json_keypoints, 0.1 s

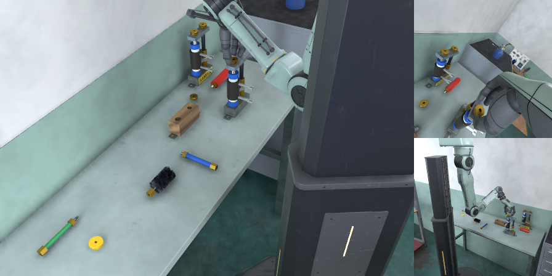R 477 211 230, 0 0 -100, 86 -51 0, 37, tips 20 28 149, 31 84 150, 8 84 150, -13 48 78. Base. Camera -738 289 952, 75 1 -66, -1 -100 -3
{"arm": {"points": [476.7, 210.6, 350.0, 451.9, 225.1, 230.0, 501.4, 195.9, 229.9], "thumb": [20.0, 27.7, 148.8], "index": [30.8, 84.5, 150.2], "middle": [8.3, 83.9, 150.0], "ring": [-13.3, 48.1, 77.7]}, "base": [0.0, 0.0, 0.000]}

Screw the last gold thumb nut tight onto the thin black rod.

{"arm": {"points": [483.4, 221.5, 361.9, 456.7, 235.9, 241.9, 510.2, 207.2, 241.9], "thumb": [19.6, 26.1, 149.0], "index": [30.9, 86.5, 150.4], "middle": [8.1, 86.0, 149.9], "ring": [-13.3, 48.4, 79.4]}, "base": [0.2, 0.0, 0.000]}
